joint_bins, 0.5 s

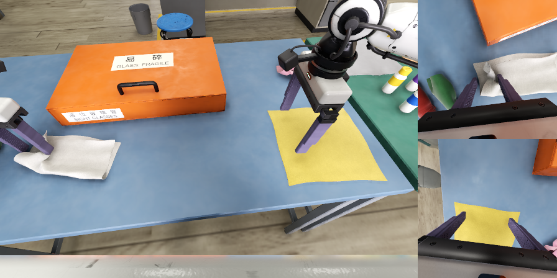R joints 84 47 -81 105 -93 96 -35, 451 -213 77, 0 0 -100, 100 5 0, 126. L joints 108 77 -120 96 -87 77 13, 422 466 20, 0 0 -100, -8 -100 0, 60. Torso joints 302. Base. Head 0 55. Camera 142 0 460, 57 0 -82, 0 -100 0

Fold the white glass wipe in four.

128 128 128 128 128 128 128 251 126 128 127 128 128 126 128 120 128 128 128 128 128 128
